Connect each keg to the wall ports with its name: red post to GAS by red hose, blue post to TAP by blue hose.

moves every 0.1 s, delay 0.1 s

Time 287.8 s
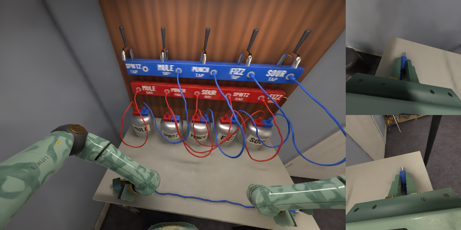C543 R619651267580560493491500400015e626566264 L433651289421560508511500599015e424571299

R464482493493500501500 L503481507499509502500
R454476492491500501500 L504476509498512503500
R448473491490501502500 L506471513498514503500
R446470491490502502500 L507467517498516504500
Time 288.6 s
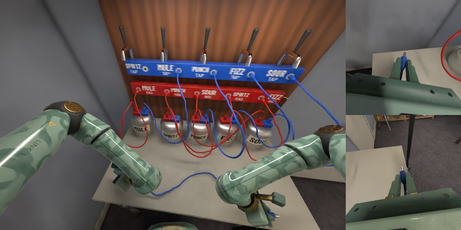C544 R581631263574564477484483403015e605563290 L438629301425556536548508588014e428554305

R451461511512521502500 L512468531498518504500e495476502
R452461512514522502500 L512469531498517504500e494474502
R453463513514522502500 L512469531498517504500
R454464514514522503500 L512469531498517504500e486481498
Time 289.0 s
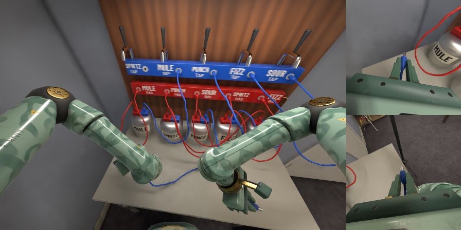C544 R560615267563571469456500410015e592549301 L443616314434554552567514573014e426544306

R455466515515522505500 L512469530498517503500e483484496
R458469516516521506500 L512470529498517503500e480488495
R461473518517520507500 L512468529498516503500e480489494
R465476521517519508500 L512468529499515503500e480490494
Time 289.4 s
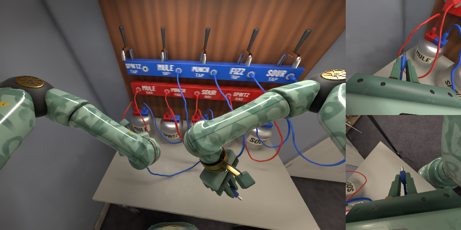C544 R542601274548582469431513429015e585534304 L448603327445554564582520554015e419537304

R468479522517517509500 L512467528499515503500e480494493
R470481523518516510500 L512467527499514503500e477501492
R473484524518516511500 L511465526499513503500e479501492
R476486526519515512500 L510466525499513502500e485497493
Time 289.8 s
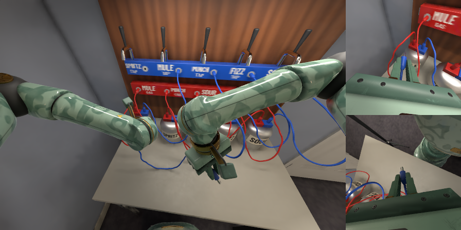C544 R529593284530594481414518453015e583525304 L453590339457553573590524536014e411535301

R478488528519513512500 L511466524498512502500
R478488532521512512500e503495498 L511465525498512502500
R478489536522510511500 L510464524499511502500e491496495
R478490540523507510500 L509465522499510502500e495499497
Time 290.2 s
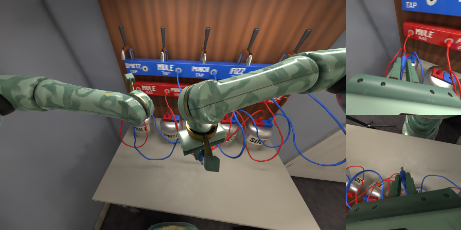C544 R519587296512599505404513475015e584521302 L458575349468554578594528519014e406532299

R478490546525504508500 L509465522499510502500e498495498
R479491550526502507500 L510465523499510502500e498490498
R480492553527499505500 L510466524499510502500
R480494554527497503500 L509468526499510502500
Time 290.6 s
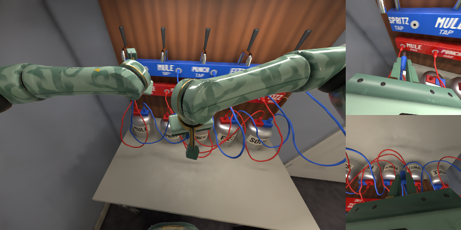C544 R511584316503593538402509485015e581520303 L462561359477555580595531506014e404529298

R481495556526496502500 L507478531499510501500
R483497557524495503500 L503491535499510501500
R490503552516493504500 L500503532500507501500
R498511546507491504500 L499509526500505501500
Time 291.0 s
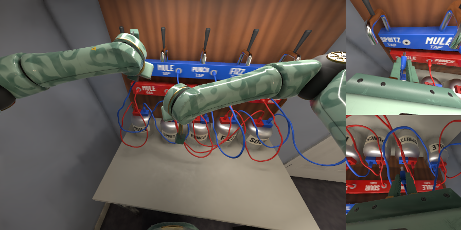C544 R503582339497575566402511483015e577526306 L464554373487556582594533492014e406528298

R506518539498490504500 L499511518
R509523534492490504500 L499509512500502500500
R507526528491491504500 L499506505
R502528522493493503500
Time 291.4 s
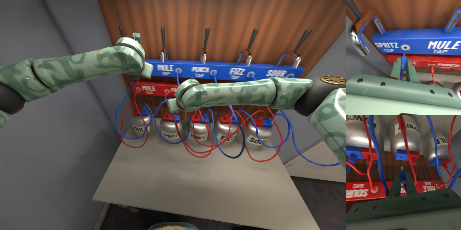C544 R505590355484577561405504470015e584538305 L463558380490556582593534489014e406532299

R498526514496496502500 L500500499
R496521507
R497513503500499500500
R499507501500499500500
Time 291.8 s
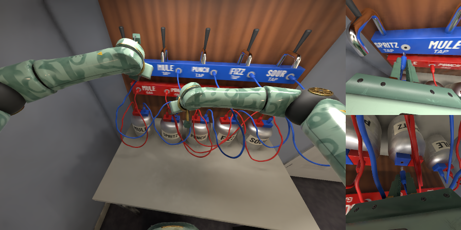C544 R504600361479580556406500466015e584545304 L463558380490556582593534489014e406532299

hold
R500501499
hold
hold
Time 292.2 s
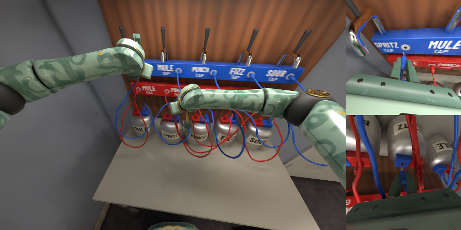C544 R504601361479580556406500465015e584546305 L463558380490556582593534489014e406532299

hold
hold
hold
hold
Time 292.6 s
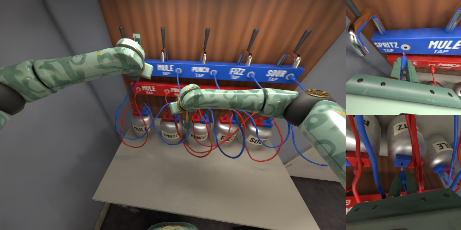C544 R504601361479580556406500465015e583546305 L463558380490556582593534489014e406532299

hold
hold
L501499498
hold
L500499499
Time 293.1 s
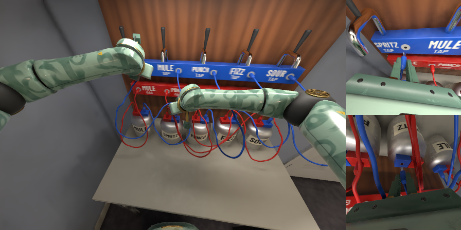C544 R504601361479580556406500465015e583546305 L463558380490556582593534489014e407532299

hold
hold
hold
hold
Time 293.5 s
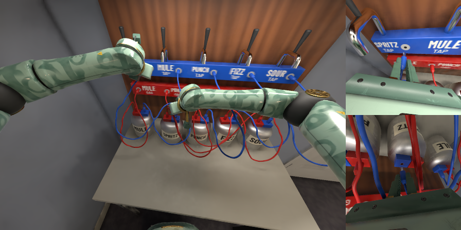C544 R504601361479580556406500465015e583546305 L463558380490556582593534489014e406532299

hold
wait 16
R499501500 L500501504
R499502501 L500501508
R499504501 L501501509
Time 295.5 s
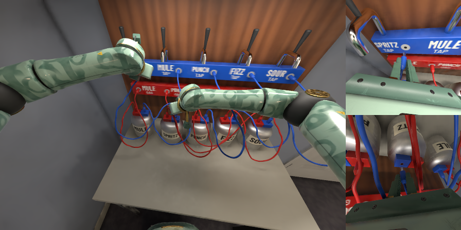C544 R504601361479580556406500465015e583546305 L463558381490556582593534489014e407532300

R499504500 L501500508
R499505499 L501499507
R500506500 L501499506
R500508500 L501499507
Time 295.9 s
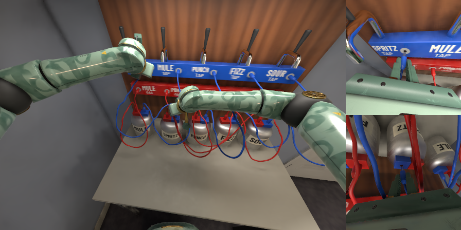C544 R503603361479580556406500465015e583548305 L463558384490556582593534489014e409533300

R500508499 L502500507
R500507500 L501500505
R500504500
hold
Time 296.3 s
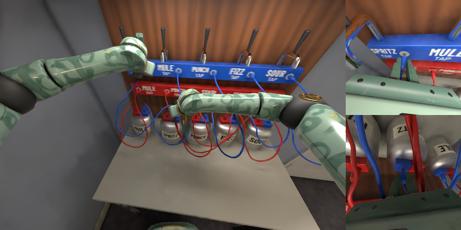C543 R503605362479580557406500465015e582549305 L464558387490556582593534489014e411533302

hold
R500509500 L500500507
R501514500 L501501512
R501517501 L501501515501501500500
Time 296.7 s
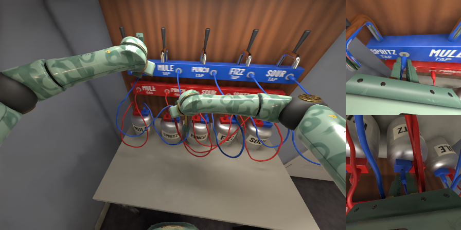C543 R504606362479579557406500465015e583550305 L464558388490557582593534488014e411533302

R500520501 L501502516502501500500
R500520501 L501503516
L500503513
R500516501
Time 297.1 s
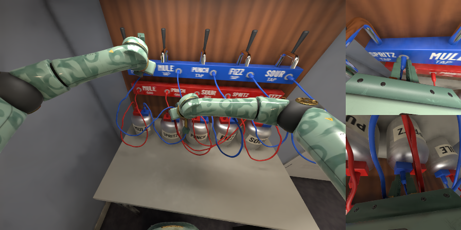C543 R504608363479578559406501465015e583552306 L464558391490556582593534488014e413534304

hold
hold
hold
hold
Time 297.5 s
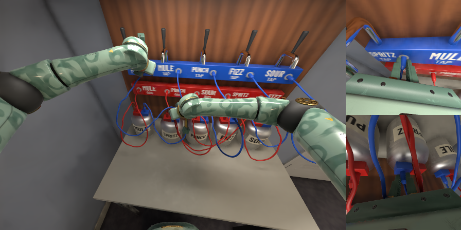C543 R504608363479578559406501465015e583552306 L464558391490556582593534488014e413534304

hold
hold
hold
hold
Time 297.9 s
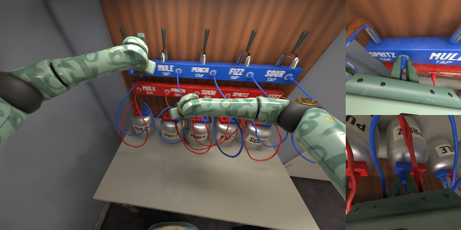C543 R504608363478578559406501465015e583552306 L464558391490556582593534488014e413534304

R500510501 L500502507
R500504501 L500501503501500500500
R500500501 L500501499500500500500
R501498501 L499500497
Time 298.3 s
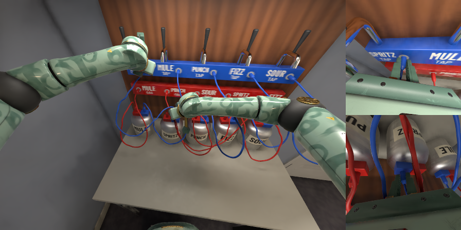C543 R504608361479579557406500465015e583552304 L464558389490556582593534489014e412533302

R501497501
L500500497
hold
hold
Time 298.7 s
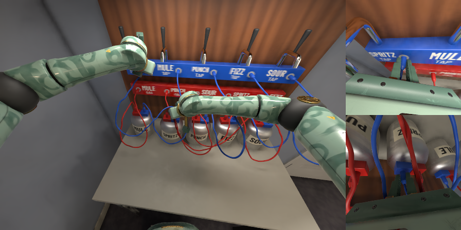C544 R503608361479580556406500465015e583551304 L464558389490556582593534488014e411533301

hold
R500499499500500500500 L500499498500500500500
hold
hold
hold
L500499499
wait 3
R500499499500500500512 L500499499500500500513
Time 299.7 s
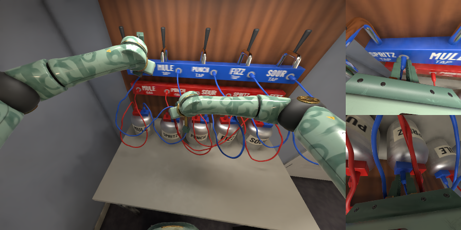C544 R504608361479580556406500465015e583551304 L464558389490556582593534488014e412533302

hold
hold
L500500499
hold
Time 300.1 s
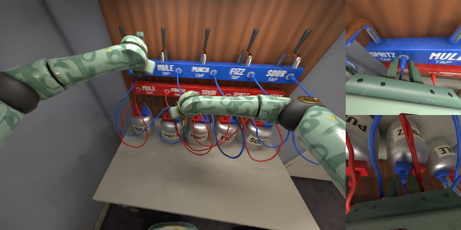C544 R504608361479580556406500465027e583551304 L464558389490556582593534488027e412533302

R502493496 L500497494
R504484490501500500500 L500494487
R505474487502501499500 L501489481
R504467487503502499500 L502486478
R500463484505505498500 L503482474
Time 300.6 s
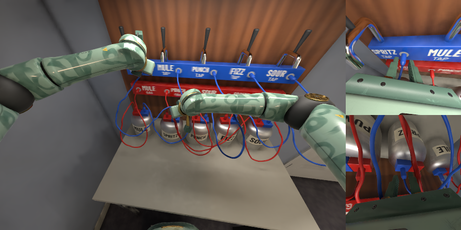C544 R505602358479579557406500465027e585548304 L464556385490556582593534488027e410532301

R496460477508508496500 L504478469
R494465467508510495500 L503476463
R495473457505511495500e478469506 L502477459
R501485451497509495500e481468503 L499481457
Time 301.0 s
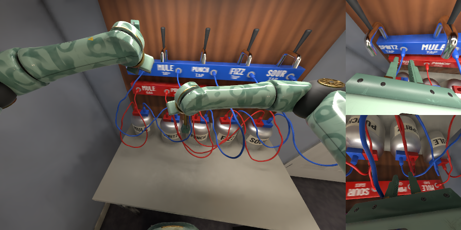C544 R504586349488574566403507475027e583538305 L466547372490556582593534488027e406527298

R509494448488507495500 L496487455
R515501447480505496500 L492492454
R518505447476504496500 L490498454
R518506449476502496500 L489500458
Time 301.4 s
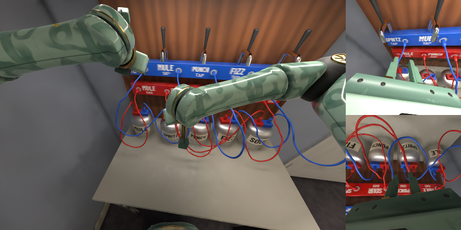C544 R506582328499583556402510483027e579526305 L464541354491556583593534488027e400520293

R518506452477501496500 L490501464
R515505461480501496500e507496497 L492501472
R511503472485501497500e504499499 L494500480
R506502483491501498500 L497500488
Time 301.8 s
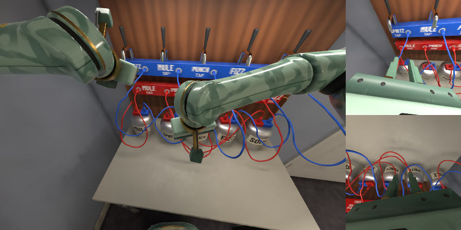C543 R513585309504596529402510482027e583522303 L460542339491556583593534488027e394515288

hold
hold
hold
hold
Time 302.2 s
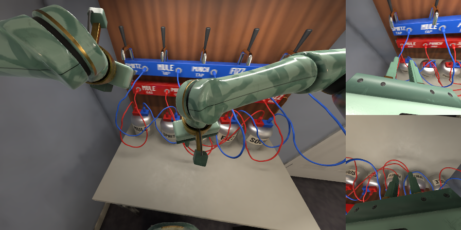C544 R515585305506598521402510482027e584521303 L459541336490556582593534488027e393514287

hold
hold
hold
hold
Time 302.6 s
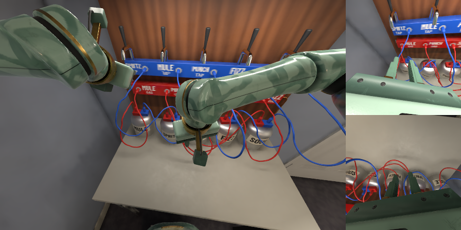C544 R515585305506598521402510482027e584521303 L460541336490556582593534488027e393514287

hold
hold
hold
hold
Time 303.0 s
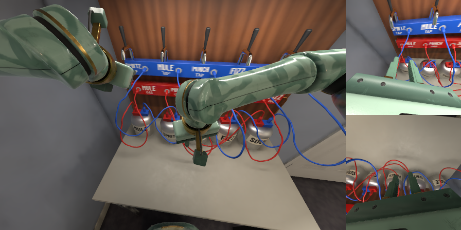C544 R515585305506598521402510482027e584521303 L460541336490556582593534488027e393514287

done
